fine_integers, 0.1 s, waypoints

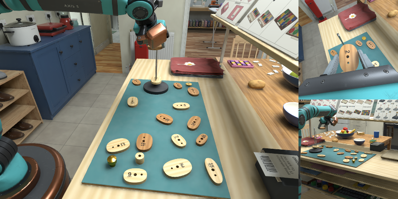R 784 178 273, 28 63 -72, 92 -40 1, 59. Camera 717 -580 461, 5 85 -52, 100 -5 0
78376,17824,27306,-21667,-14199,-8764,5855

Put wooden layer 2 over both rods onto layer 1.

79516,21871,29333,-19708,-15644,-8311,4818
